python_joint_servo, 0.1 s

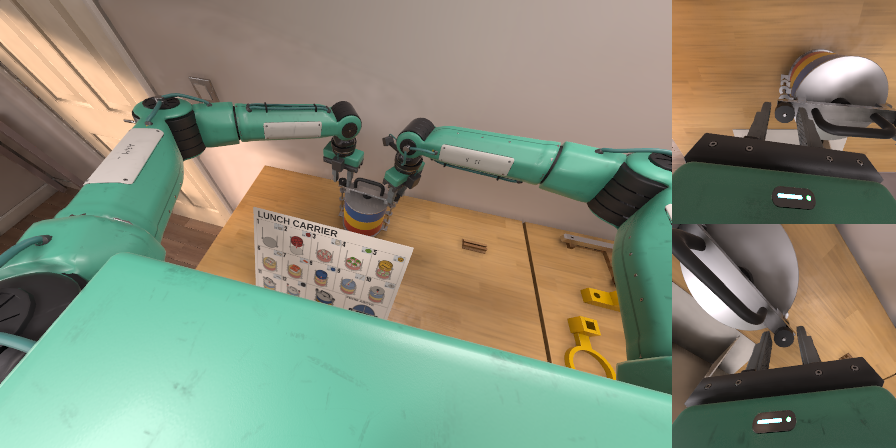R joints 85 22 -100 88 -95 78 -165, 610 -53 198, 0 0 -100, 80 -60 0, 36. L joints 82 29 -95 88 83 -81 46, 634 124 198, -1 0 -100, -22 -97 0, 37. Torso joints 843. Base. Camera 126 17 740, 52 13 -84, 25 -97 0
right.servo_j([1.483, 0.379, -1.744, 1.541, -1.650, 1.361, -2.886])
right.gripper.move(0.036)
left.servo_j([1.428, 0.510, -1.655, 1.528, 1.452, -1.413, 0.809])
left.gripper.move(0.037)
torso.move(0.843)
base.move(0.000, 0.000, 0.000)

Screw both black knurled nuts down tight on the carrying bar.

left.servo_j([1.424, 0.510, -1.648, 1.528, 1.450, -1.417, 1.173])
